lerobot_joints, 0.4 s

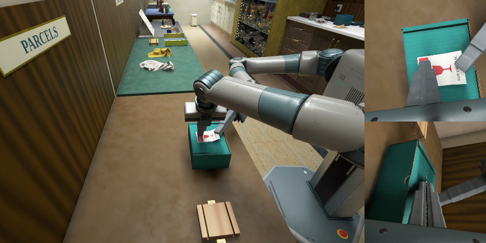R joints 76 29 -85 122 -159 47 -8, 627 111 872, 59 74 -32, 44 4 90, 0. L joints 110 32 -109 83 -58 67 -41, 697 118 875, 3 -37 -93, -100 -9 0, 0. Torso joints 508. Base. Camera 744 672 1338, 3 -80 -60, -100 -4 0
{"right_j1.pos": 76.4, "right_j2.pos": 28.8, "right_j3.pos": -84.8, "right_j4.pos": 122.0, "right_j5.pos": -159.2, "right_j6.pos": 46.6, "right_j7.pos": -8.3, "right_grip.pos": 0, "left_j1.pos": 109.7, "left_j2.pos": 31.9, "left_j3.pos": -109.0, "left_j4.pos": 82.7, "left_j5.pos": -58.1, "left_j6.pos": 66.9, "left_j7.pos": -41.3, "left_grip.pos": 0, "t1.pos": 508.5, "forward.pos": 0.0, "left.pos": 0.0, "turn_left.pos": 0.0}

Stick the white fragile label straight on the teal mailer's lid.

{"right_j1.pos": 76.5, "right_j2.pos": 28.9, "right_j3.pos": -84.8, "right_j4.pos": 122.0, "right_j5.pos": -159.0, "right_j6.pos": 46.5, "right_j7.pos": -8.3, "right_grip.pos": 0, "left_j1.pos": 109.1, "left_j2.pos": 32.0, "left_j3.pos": -109.0, "left_j4.pos": 82.9, "left_j5.pos": -58.5, "left_j6.pos": 66.4, "left_j7.pos": -41.4, "left_grip.pos": 0, "t1.pos": 508.4, "forward.pos": 0.0, "left.pos": 0.2, "turn_left.pos": 0.0}
